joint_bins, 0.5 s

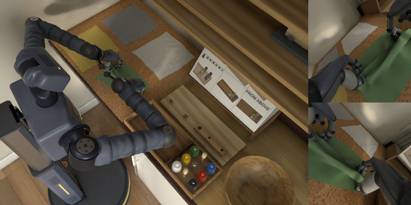R joints 73 16 -90 117 -143 89 -97, 438 55 15, 0 0 -100, 96 29 0, 31, tips 15 24 124, 24 70 125, 7 69 125, -10 40 66, -21 39 59. L joints 52 73 -68 138 38 -71 67, 423 246 14, 0 0 -100, -100 6 0, 13, tips 16 -35 122, 23 -64 125, 6 -63 124, -10 -40 64, -21 -39 58. Torso joints 701. Base. Camera 67 -691 1332, 27 42 -87, 84 -55 0

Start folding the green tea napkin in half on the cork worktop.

128 128 128 128 128 128 128 61 128 124 128 128 130 128 128 129 128 128 128 129 128 128 128 128 128 128 128 128 128 128 61 127 140 131 129 122 129 128 122 130 128 128 129 128 128 128 128 128 128 128
